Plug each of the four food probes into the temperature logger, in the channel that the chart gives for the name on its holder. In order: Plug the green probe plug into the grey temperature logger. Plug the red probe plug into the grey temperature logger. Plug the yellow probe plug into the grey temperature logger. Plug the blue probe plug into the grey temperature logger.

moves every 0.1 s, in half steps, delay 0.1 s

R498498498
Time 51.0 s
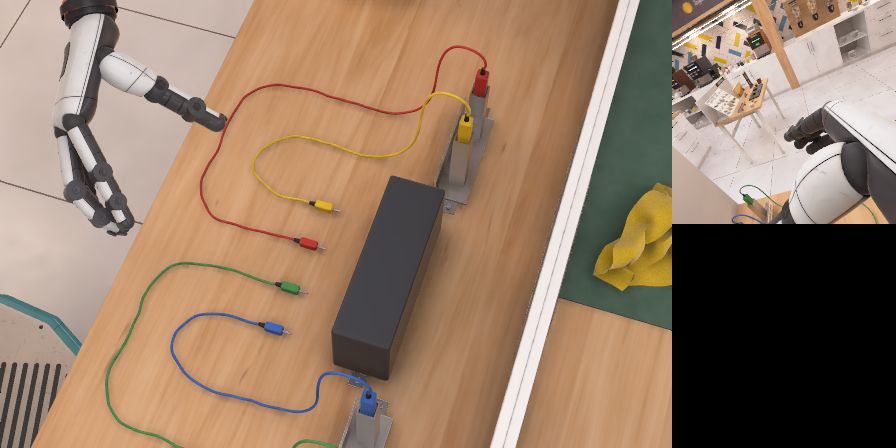C560 R442770427570551449440502420136t521485675i530648677m506649678r482650673l460647646e327723439

B502505500
B505517500
B510533500
B513544500
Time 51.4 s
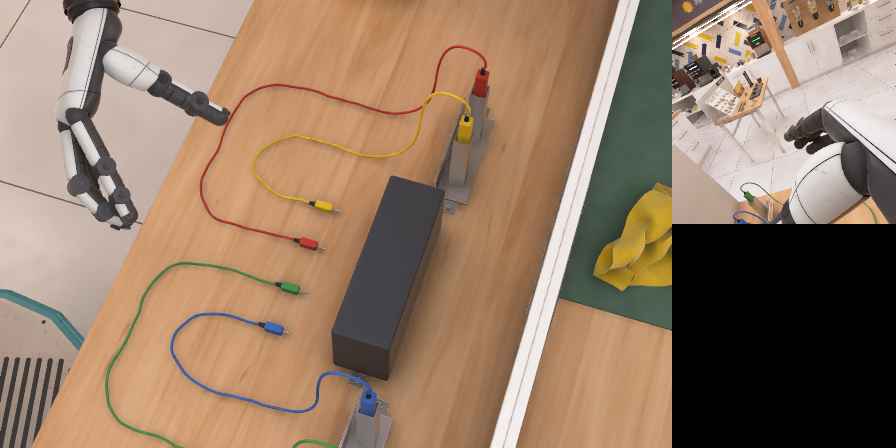C560 R444770431570551450441502420136t521485675i530648677m506649678r482650673l460647646e327723442

B514545500
B512540500
B508526500
hold
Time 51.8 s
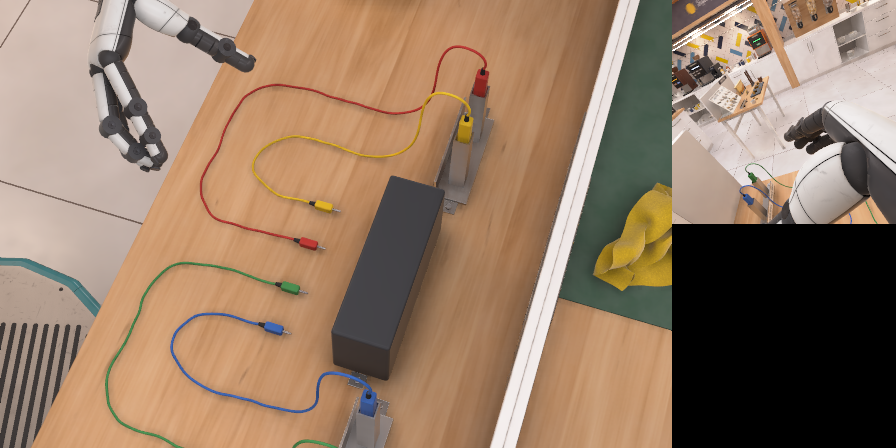C560 R450770450569551449440501420136t521484675i530648677m506649678r482650673l460647646e334723460

hold
hold
hold
hold
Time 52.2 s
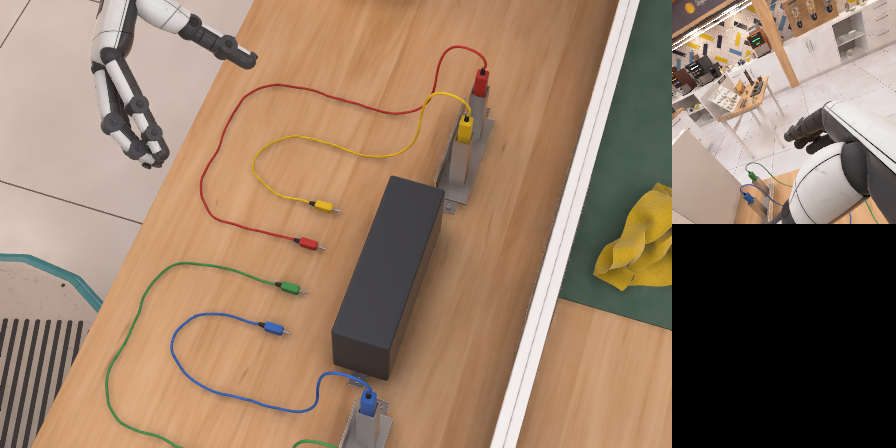C560 R450770450570551449440502420136t521484675i530648677m506649678r482650673l460647646e335723463

hold
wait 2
Ri498500500m500488500r500497501
Ri496500500m500457491r500465500l501486506
Ri493500499m501425462r501423476l505444506
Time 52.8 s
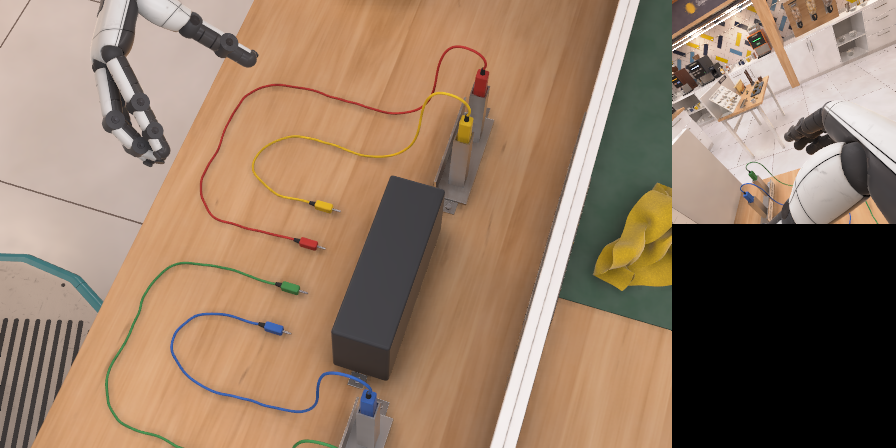C560 R451770451570551449440501420136t521485675i529649677m506642678r482647673l460647646e335723463

Ri494500499m503430441r503417439l510413476
Rm506460441r504448424l508428440
Rm503488471l505466438
Rm500498488l501497463
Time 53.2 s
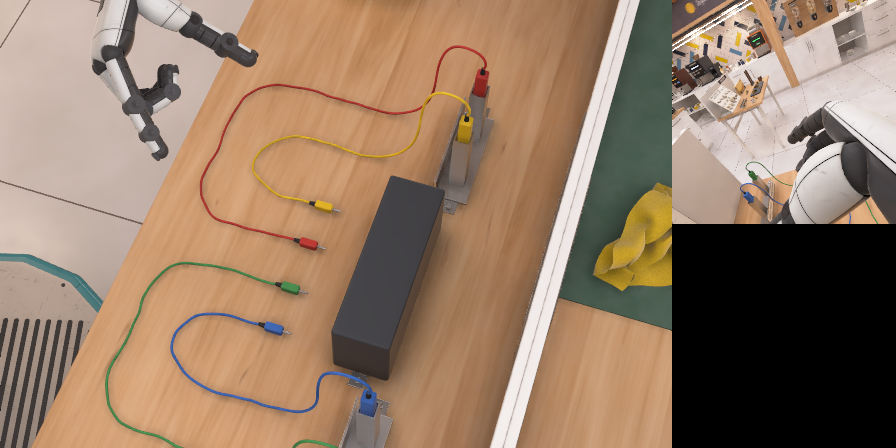C560 R451770451570551449440502420100t521484675i522648676m509563614r486557605l470554608e335723463

Rm500500494l501501491
Rt500502501i499490502r500500498l501501495
R500504498502500502500t500508501i499484502r500500499
R502510496502498504500t500511501i500482501
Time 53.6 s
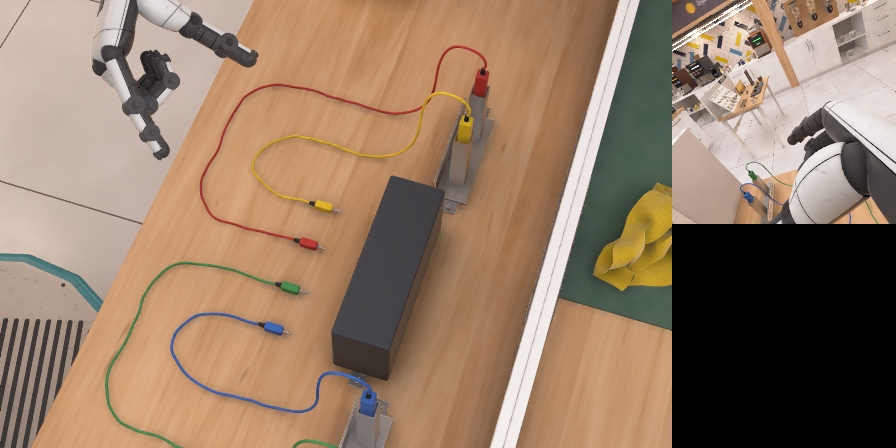C560 R451770451569551449440502420096t521485675i521643677m509562606r486557594l470555587e335723463

R504516496502496504500t500514501i500487500l500500499
R505524494504496504500i500488500
R507532495503498506500i500486501
R509540495503498506500t500503498i500487499
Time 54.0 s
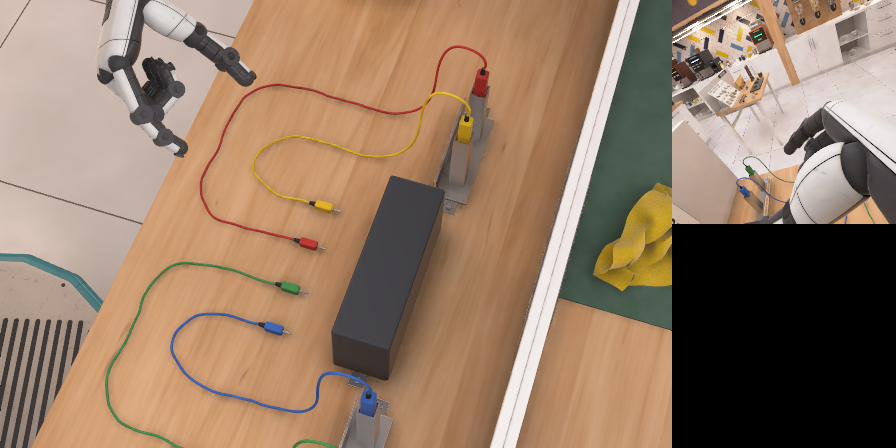C560 R452775450569555452442501419070t522501678i521623678m509562605r486557594l470555585e335723463

R509546493505496507500t500508499i500488492
R509552491505496507500t500511500i501488483
R509554493505496509500t500512500i502489481
R511554495505496509500t500512500i502490487
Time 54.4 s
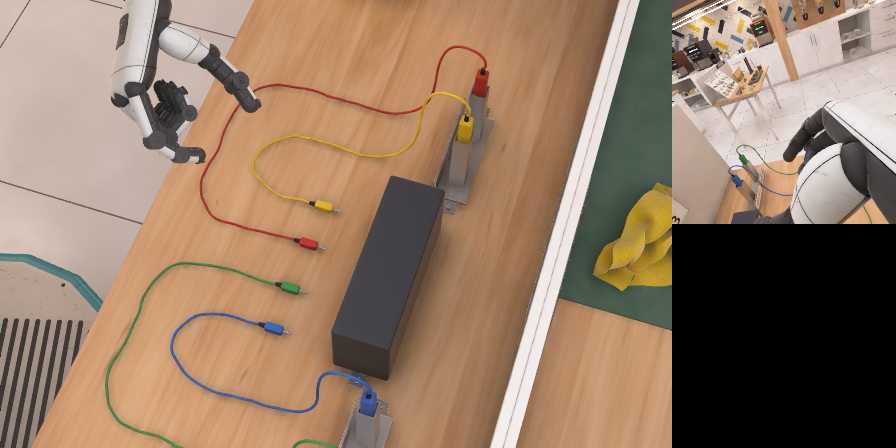C560 R454786449567559455443500417052t522510677i522604665m509562605r486557594l470555585e338723464

R511556495505496509500t500511496i502490495
R509556493505494509500t500510491i501491499
R509554493505494507500t501511483
R509554495505496507500t501511482
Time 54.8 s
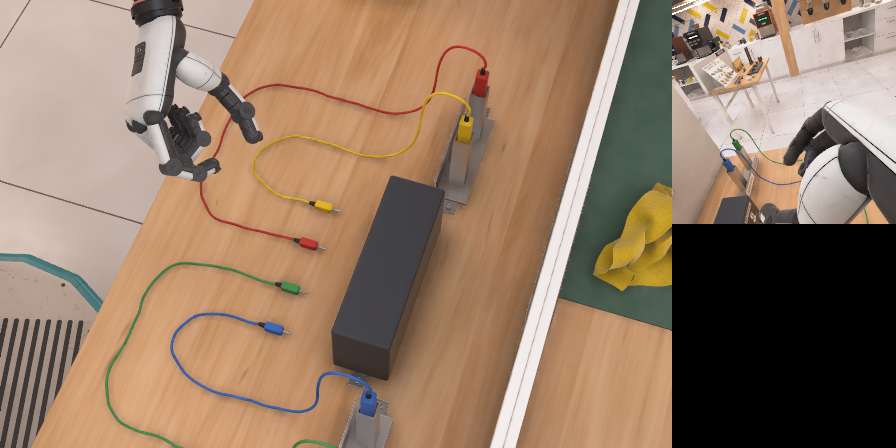C560 R457799448564565459446500416031t522524671i524592657m509562605r486557594l470555585e342724465

R509554495503496508500t501510487
R509554493505496509500t501509494
R509554493505496509500t501508499
R509554495505496507500t501506500
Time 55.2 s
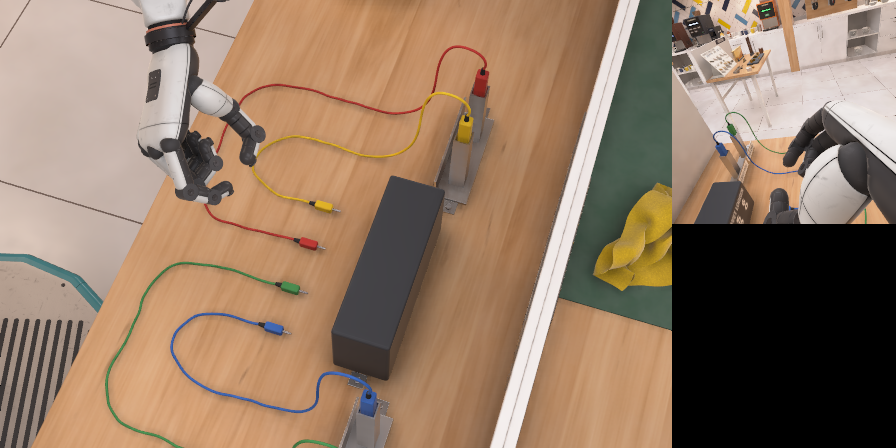C560 R459812447561569462448499414018t524538655i525591657m509562605r486557594l470555585e347726466

R509556495505494507500t500499500
R507554495505494509500t500498499i500499499m500500499r500500499l501500499
R507554495505496509500t500502500i500499500m500500501r500500501l501500500
R507556495505496509500t500501500m500500499r500500499l500500499
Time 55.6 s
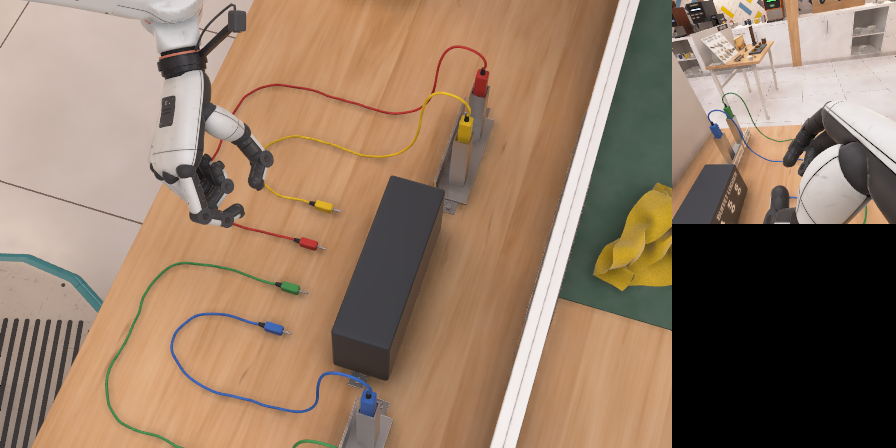C560 R461824447558574467451499413016t524539654i525591656m509562605r486557593l470555584e353728467

R509554493505496509500t501503500m500500501r500500501l500500501
R507554493505496507500
R507554495505496507500
R507556495503496508500t500501500
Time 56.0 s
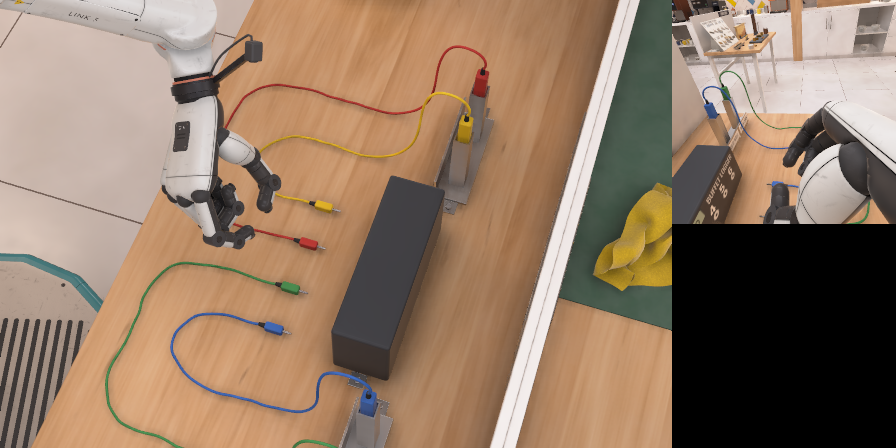C560 R463837446555578470453500412013t525542654i525591657m509562605r486557594l470555585e359731468

R509554495503496508500l500500499
R507556495505496507500
R509556495505494507500
R509554495505494507500
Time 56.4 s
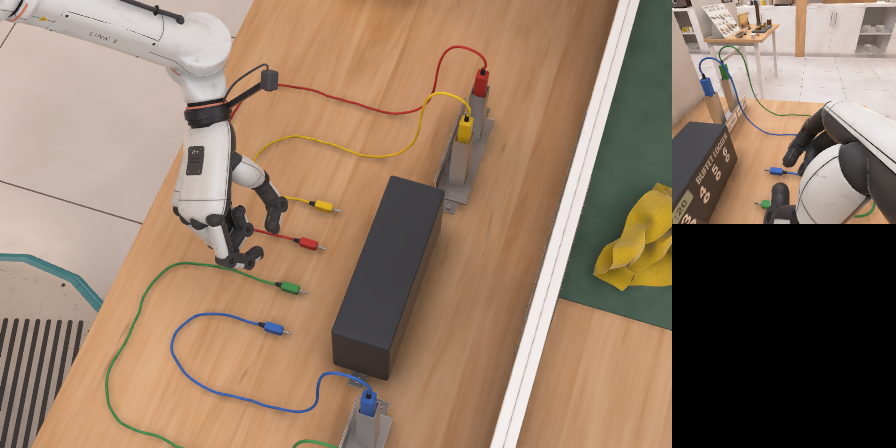C560 R465850445551582474456499410012t525543655i525591657m509562605r486557594l469555585e366735469

R507554495505496507500
R505550494505496507500
R505546494503496506500
R504538496502498504500
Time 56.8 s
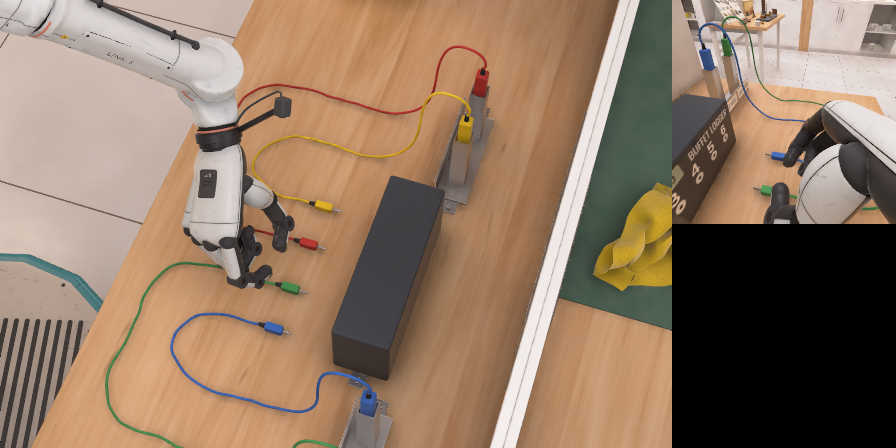C560 R467862445547585478458500409012t525543655i525591657m509562605r486557594l469555584e373740470

R502528498502498502500
R500520498
R500512498
R500506498
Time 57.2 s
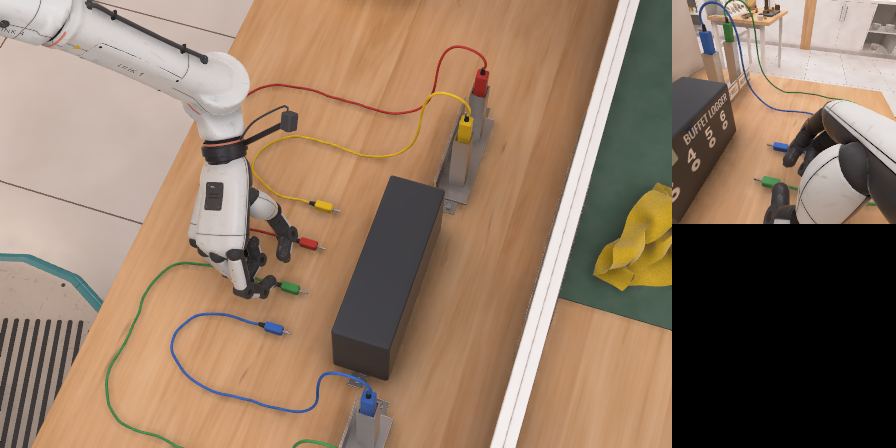C560 R467869444546586479459500409012t525543655i525591657m509562605r486557594l469555584e377743470

hold
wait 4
R496498498
hold
hold
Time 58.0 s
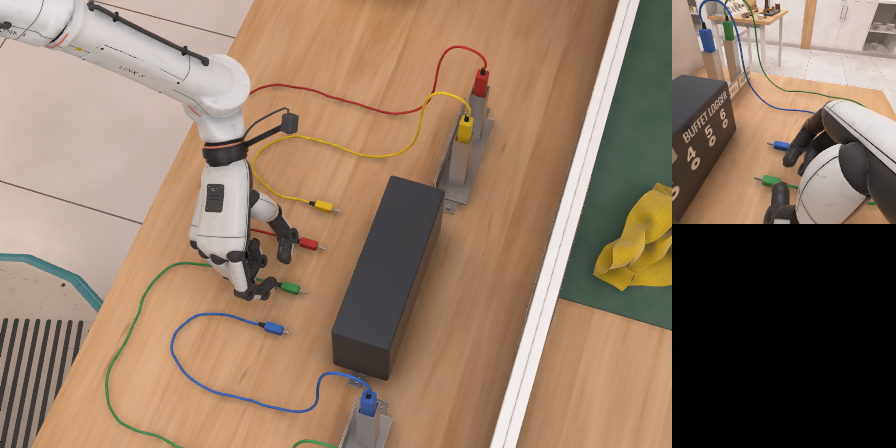C560 R468869444546586479459500409012t525543655i525591657m509562605r486557594l469555584e377743470

R498498500
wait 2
R500502498
R500508496
R502510496
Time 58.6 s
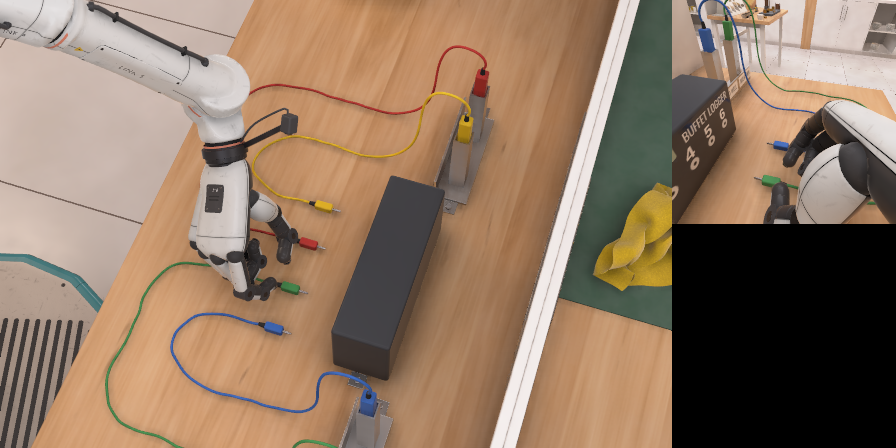C560 R468870444546586479459500409012t525543655i525591657m509562605r486557594l469555584e377743470

R502508496
R500508496502502502500
R500508496
R500508496500500500500
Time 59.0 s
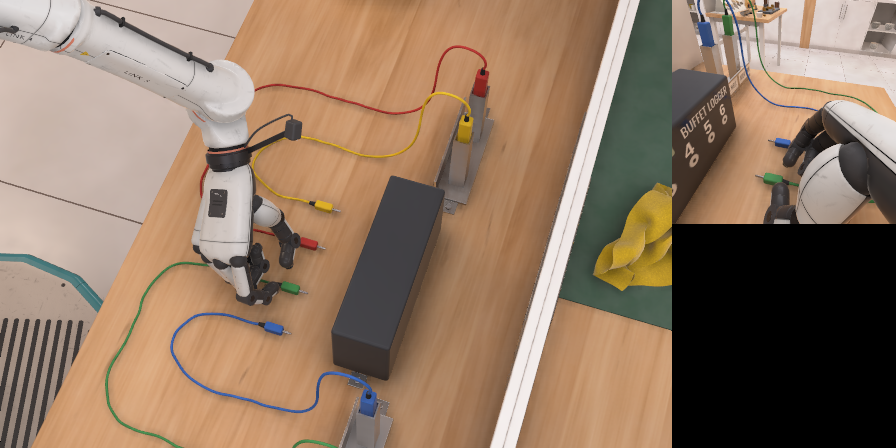C560 R468872443545587480459500409012t525543655i525591657m509562605r486557594l469555584e379745470

R500510496
R500510496
R502508496
R504508496
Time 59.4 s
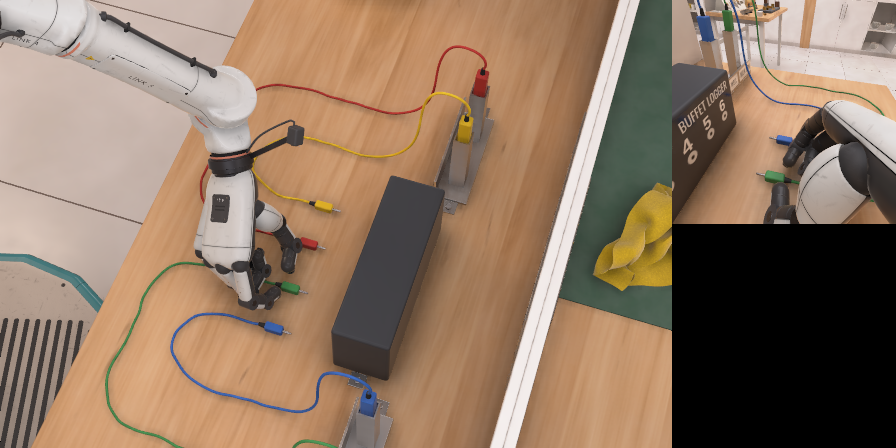C560 R469875443545587479459500409012t525543655i525591657m509562605r486557594l469555584e381746470

R504508498
R502510498
R498510498
R498510498
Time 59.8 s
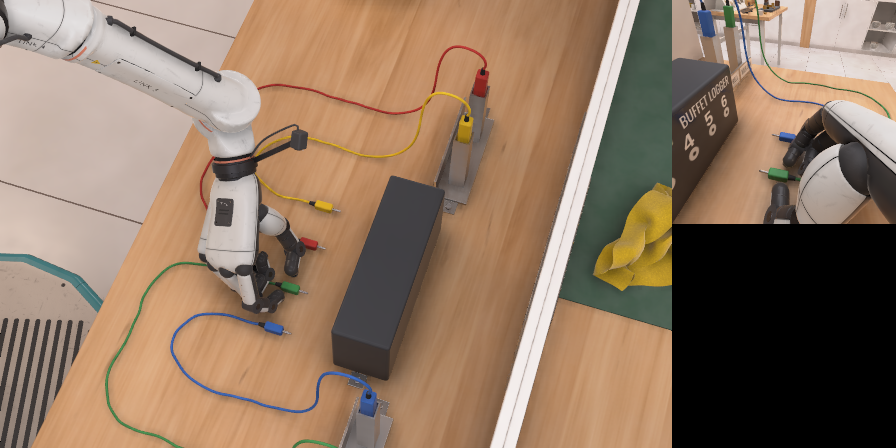C560 R470877443545587479459500409012t525543655i525591657m509562605r486557594l469555584e382748471

R498508500
R498498500
hold
hold
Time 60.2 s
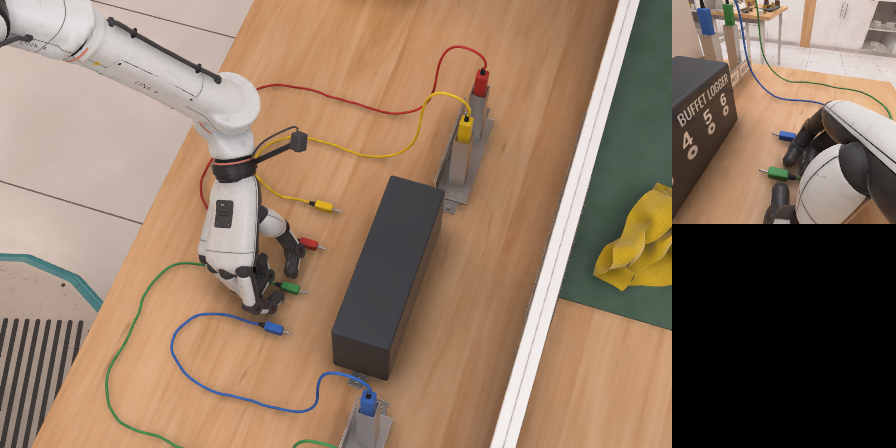C560 R470877442545587479459500409012t525543654i525590657m509562605r486557594l469555584e383748471

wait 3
Rt500503500i500497500
Rt500504500i501495500
Rt500504500
Rt500503500i501495500
Rt500503500i500495500
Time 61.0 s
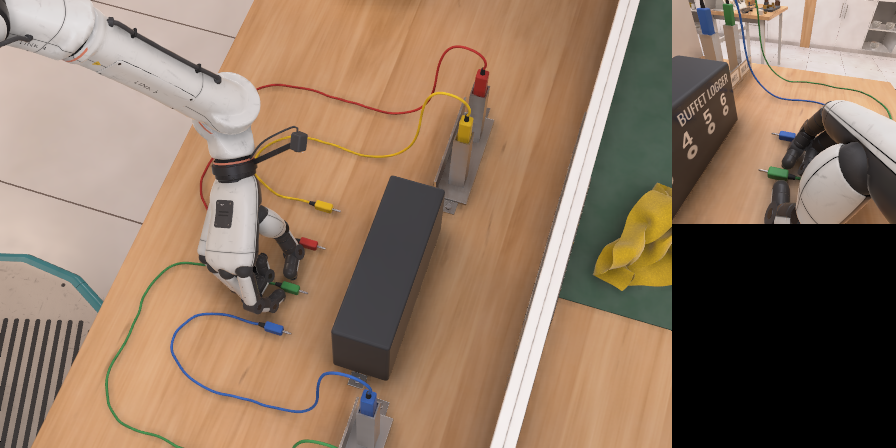C560 R470878443545587480459500409006t525546655i526586657m509562605r486557594l469555584e383748471

Ri500495500
Rt499503500i500495500
Rt500503500i501495500
Rt500503498i501496498m500500499r500500499
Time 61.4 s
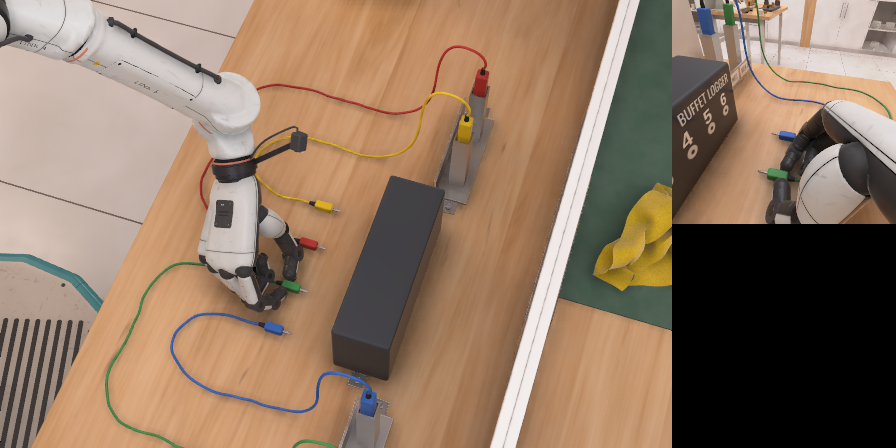C560 R470878443545587480459500409001t525549655i526581657m509562605r486557594l469555584e383748471

Rt501512494i502488493m500500496r500500496l501501497
Rt503521489i504481487m500499495l501501496
Rt502517492i503484491m500500495r500500496
Rt502514494i503487493m500500495r500500496l501501496
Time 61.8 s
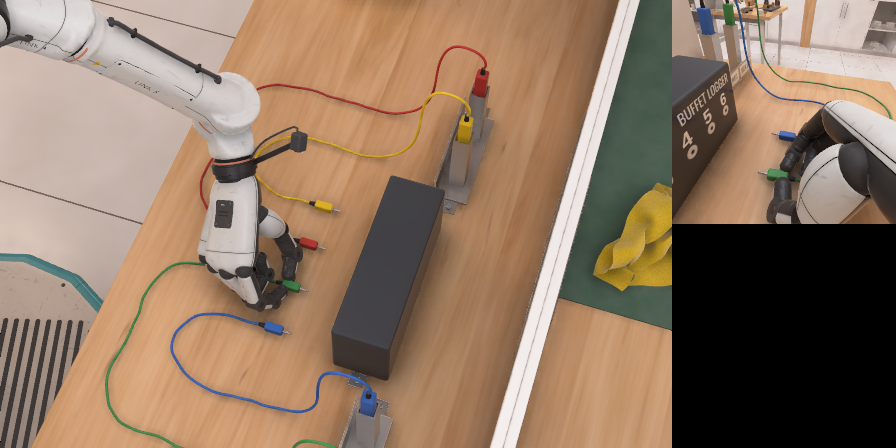C560 R470878443545587480459500409000t524551654i526579656m509562602r486557591l470556582e383748471

Rt501510496i502490495m500500496r500500496
Rm500500496r500501496l501501497
Rm500500496r500501496l500501497
hold
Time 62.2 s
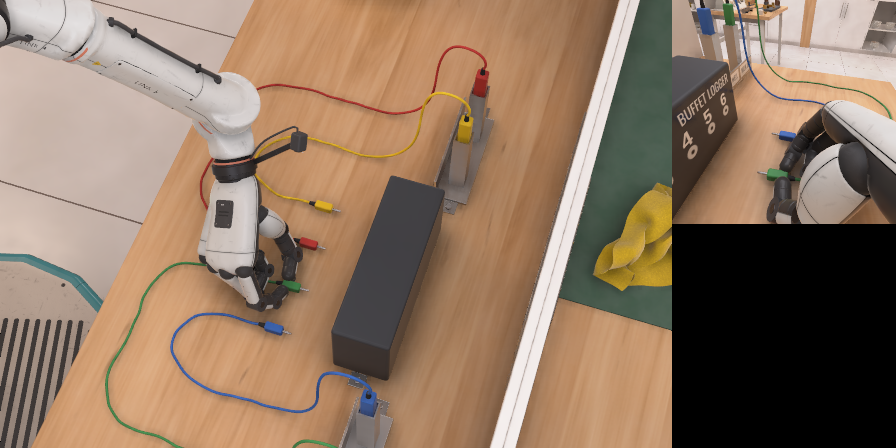C560 R470878443545587480459500409000t525551654i526580657m509562597r486557586l470557578e383748471

Rm500500496r499501496l500501497
Rm500501496r499501496l500501497
hold
R498492500m500502498r500502498l500501498
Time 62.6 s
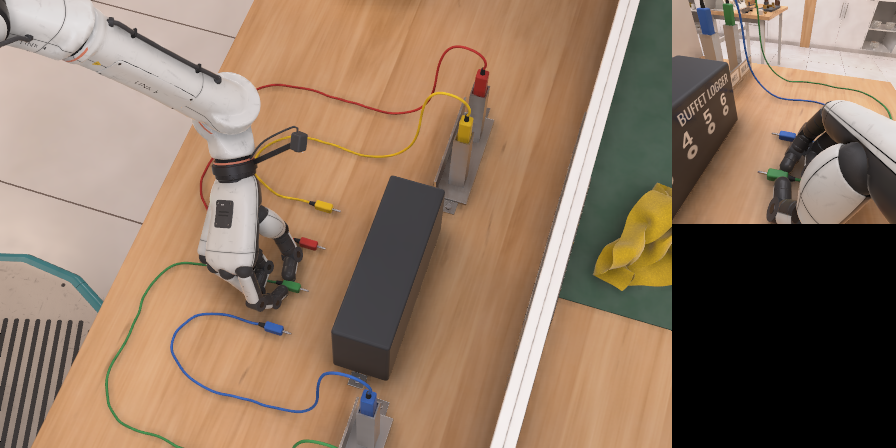C560 R470878443545587480459500409000t524551654i526580657m509562591r486558582l469559574e383748471

R500482500
R502470500
R508464501500502500500m500500499r499502499
R522460502500504500500
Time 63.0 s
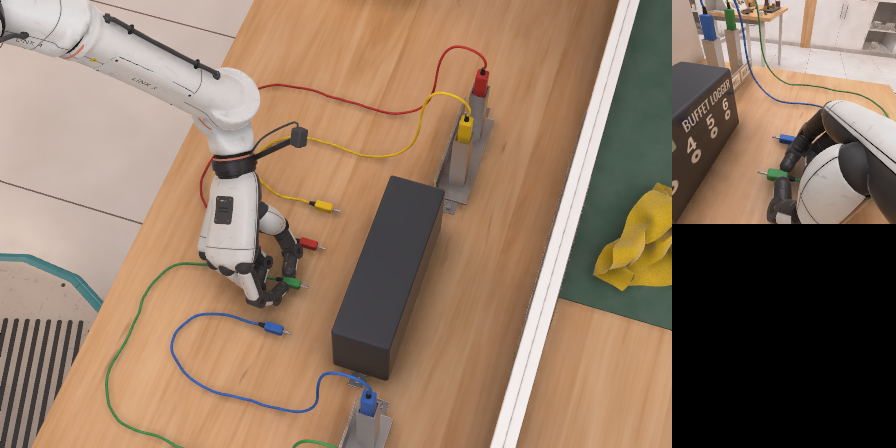C560 R470874443546587480459500409000t524551654i526580657m509564589r486560580l469560572e381747470

R536460503500504500500t502511495i502488494
R544474500500504500500
R545488496500504500500t502514494i503486492
R537496494500504500500t502516493i503484491
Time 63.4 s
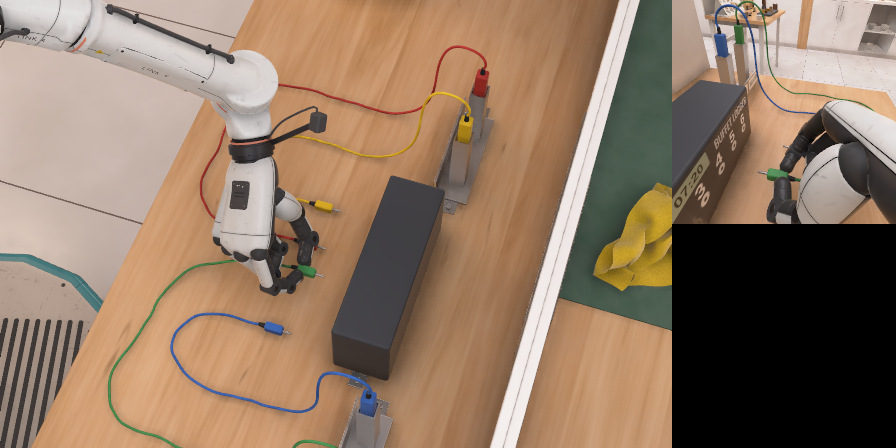C560 R477867443545587478456500410000t525551654i526579657m510564589r485561579l469560572e382748470

R529498493500502498500t503519491i504482489
R519500494t503521489i504480487
R508500497500500498500t503518491i504482489
Rt502514494i503486492m500501499r500501499l500500499
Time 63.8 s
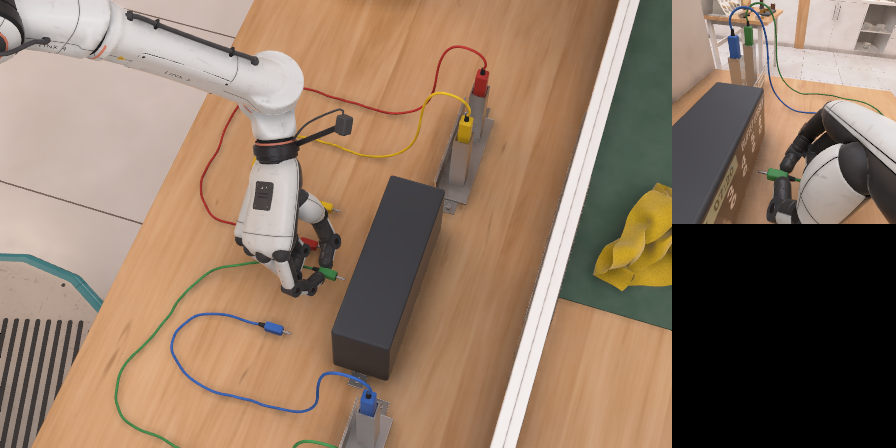C560 R484867442544587478454500411000t525551654i526580657m509564589r485561579l469560572e386752470

Rt502510496i502489494
Ri502489494
Rl501500500
R500498498m500499501l501500501
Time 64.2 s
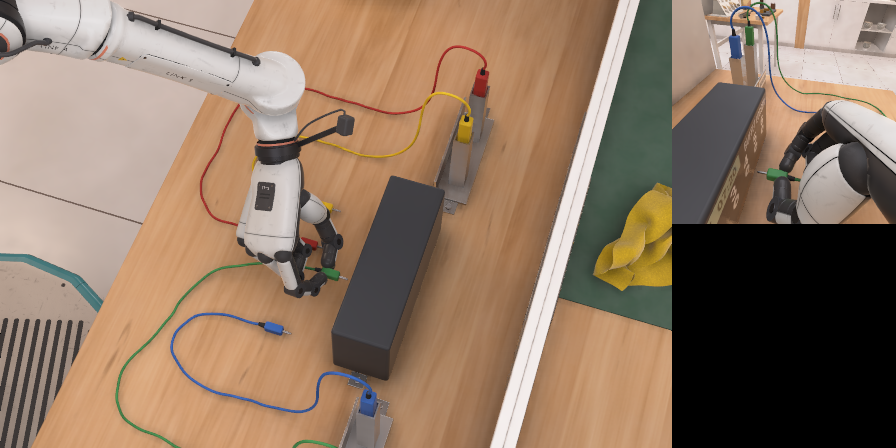C560 R485867442544587477454500411000t525551654i527579657m509565588r486562579l468560571e386752470

R502498496
R506498497
R508498497
R509498495
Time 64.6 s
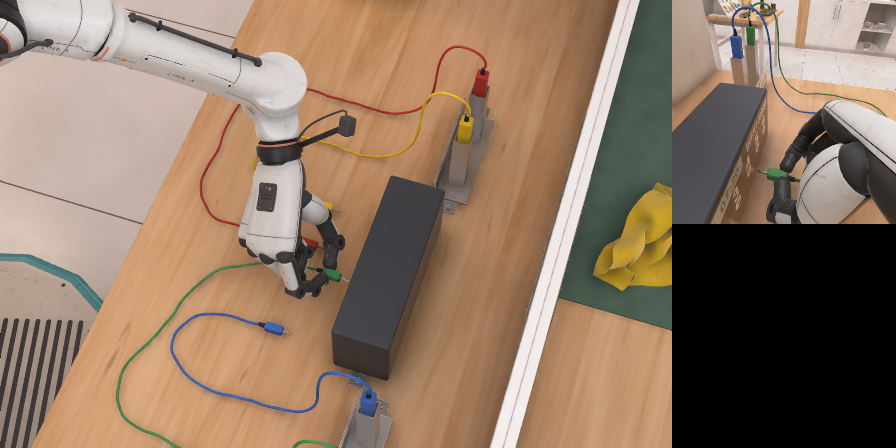C560 R486867442544587478454500411000t525551654i526579657m509564589r485562579l468560572e387753470

R507498495
R506500497
R506498497
R506498497
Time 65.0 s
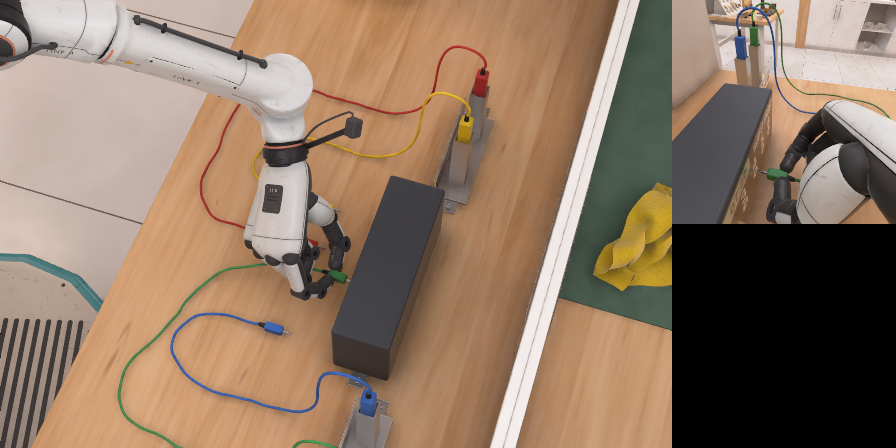C560 R488867441544587478454500411000t525551654i526579657m510564589r485562579l468560572e388754470

R506496497
R504498496
R502498496t502511495i502488494
Rt502514494i503486492
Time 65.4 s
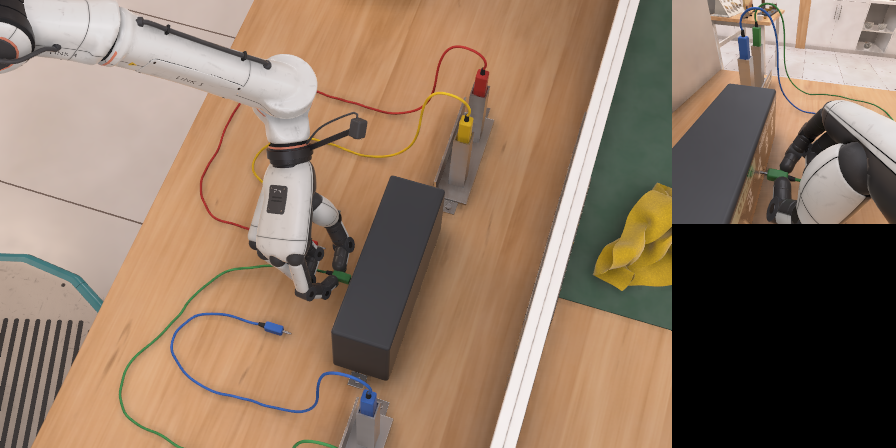C560 R489867441544587478454500411000t525551654i526580657m509564589r485562579l468560572e389755469

Rt503516492i504484490
Rt503518491i504482489
R502498498t503521489i502478486
R506498499t504522489i499478486
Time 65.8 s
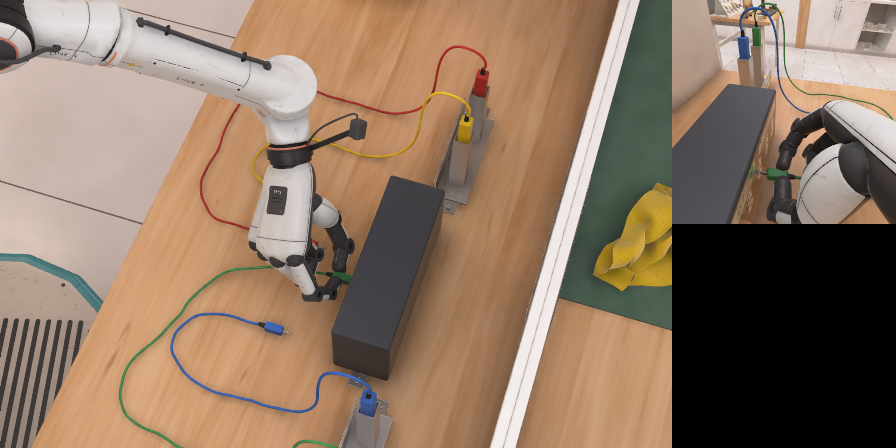C560 R489867441544587477454500411000t525552654i532579656m509564589r485562579l468560572e389755469

R506500497500502500500t506521490i504479487
R509498495t506521489
R511498495t506522489i505477486
R511500495
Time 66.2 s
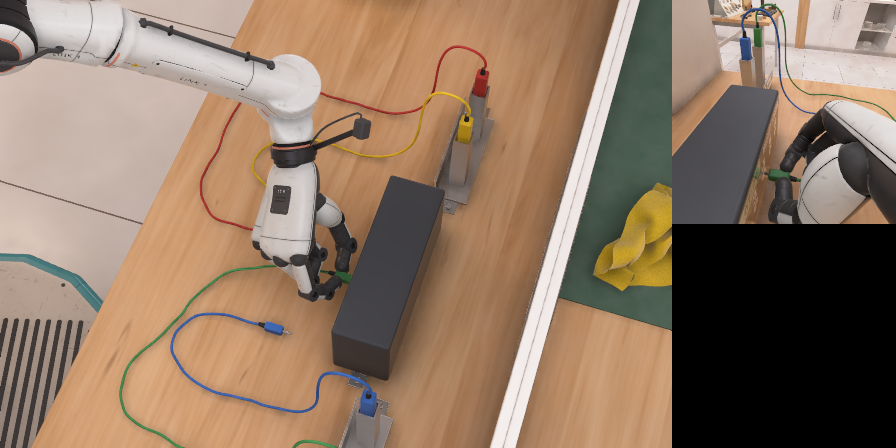C560 R490867441544587477454500411000t523551654i526580657m509564589r485562579l468560572e390756469

R513498495
R517498494
R519498494
R519498494500498500500
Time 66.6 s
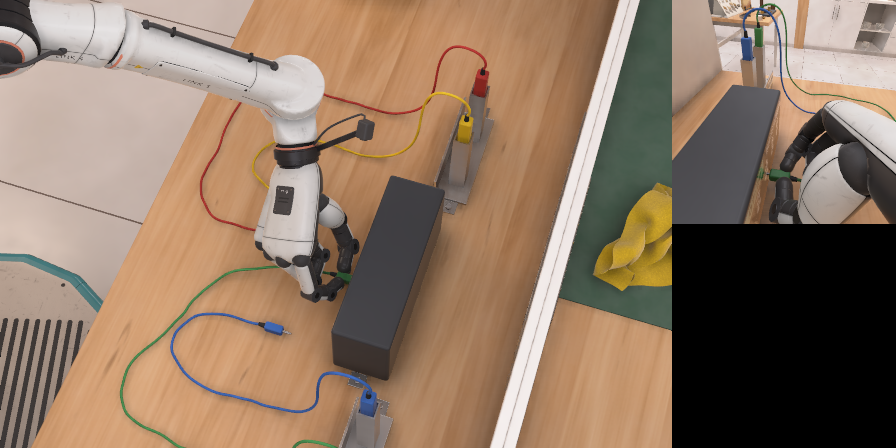C560 R491867440544587477453500412000t522552654i526580657m509564589r485562579l468560572e390757469

R517498496
Rt505522488
R517498496
hold
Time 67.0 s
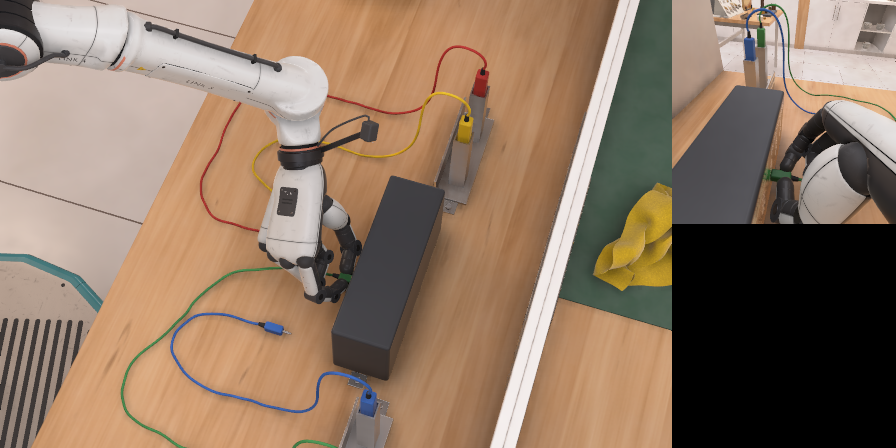C560 R492867440544587477453500412000t521552653i526580657m509564589r485562579l468560572e391758469

hold
R510498497
R506498499
R502498500
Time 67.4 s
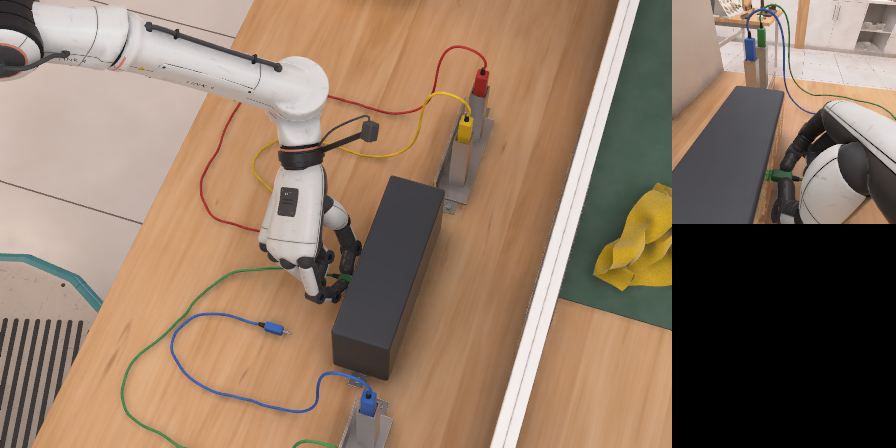C560 R493867440544587477453500412000t520552653i526580657m509564589r485562579l468560572e391758469

R498498500
R496496500
R492496501
hold
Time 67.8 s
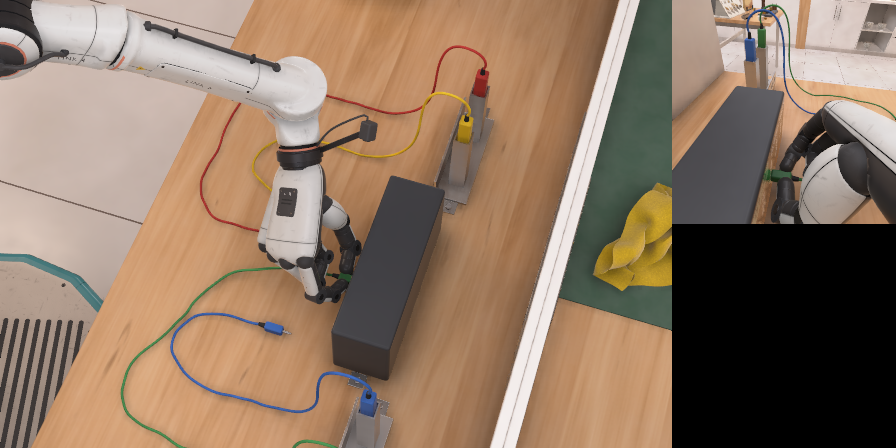C560 R492867440545586477454500411000t521552653i526580658m509564589r485562579l468560572e391757469

Rt506520490i505479486
Rt506522488i505477484
Ri505477485
Rt505517492i504482489
R496498500t501506498i501494497
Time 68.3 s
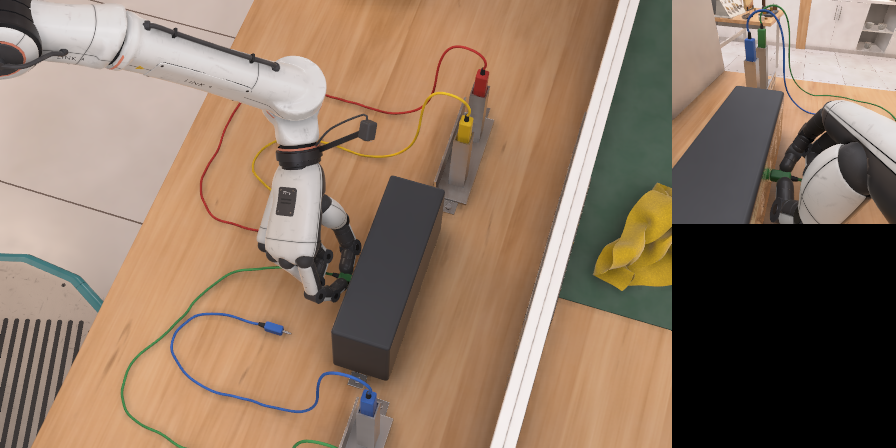C560 R492867440544587477454500411000t521552654i526580657m509564589r485562579l468560572e390757469

R498498500t500499500i500501500
Rt500498500
R498496498t500498500i500502500
R496490500t500498500i500502500
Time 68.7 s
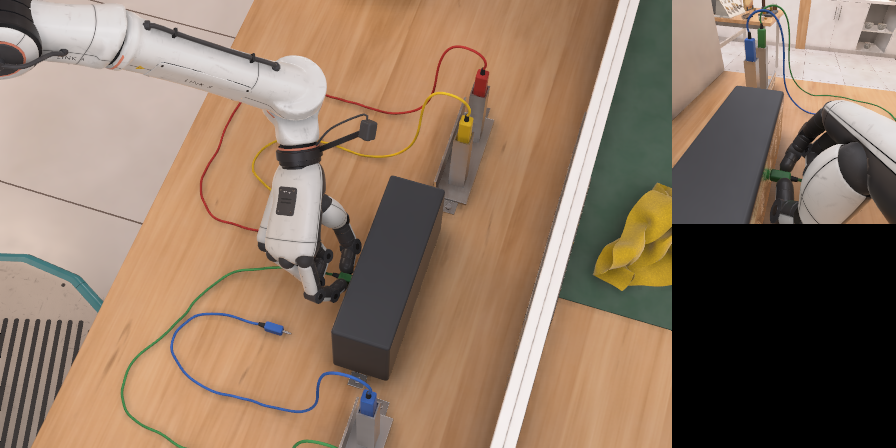C560 R492866440544587477454500411001t521550654i526582658m509564589r485562579l468560572e390757469

R494482501t501494500i499507499m500499503r500499502l500499502
R487472505t502492500i499509499m500499508r501495505l501496504
R479468510t502494501i499507499m500497510r500497508l500499505
R468466523t502498501m499498510r500499505l502497508
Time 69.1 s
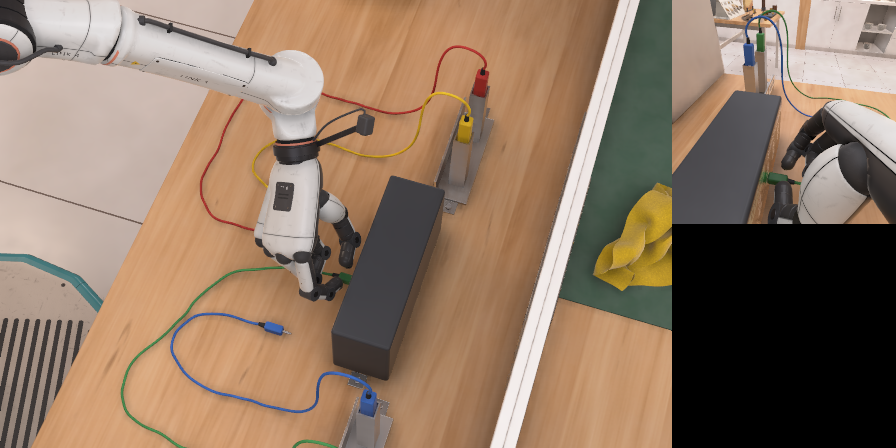C560 R491863440544587477454500411009t522545654i525588657m510563592r486560581l468558574e389754469

R458470536500498500500m499500508r499502506l501499505
R455482552500496500500i500499500m499501506r500501505l501500503
R452496562r500500503l500500503
R456514564500498500500r500500503
